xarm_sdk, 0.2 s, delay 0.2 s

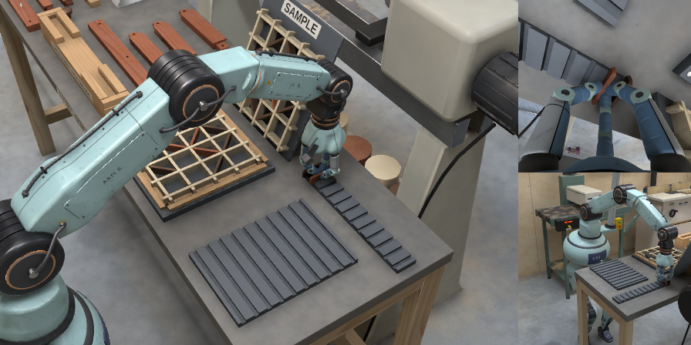R 623 31 30, 0 -1 -100, 1 100 -1, 3, tips 0 -12 147, 5 5 146, -7 5 145. Base. Camera -65 -781 1092, 38 59 -71, 84 -55 -1
arm.set_servo_cartesian([622.9, 31.4, 30.4, -179.7, -0.1, 179.6])
arm.set_gripper_position(16)
arm.move_thumb(0.0, -11.8, 146.8)
arm.move_index(5.5, 5.4, 145.8)
arm.move_middle(-6.6, 5.4, 145.3)
base.move(0.0, 0.0, 0.0)

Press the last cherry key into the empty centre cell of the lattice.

arm.set_servo_cartesian([622.0, 31.5, 44.2, -179.7, -0.1, 179.6])
arm.set_gripper_position(177)
arm.move_thumb(0.0, 17.2, 127.7)
arm.move_index(-22.7, -12.7, 118.6)
arm.move_middle(22.7, -12.8, 118.9)
base.move(-0.1, -0.2, 0.0)
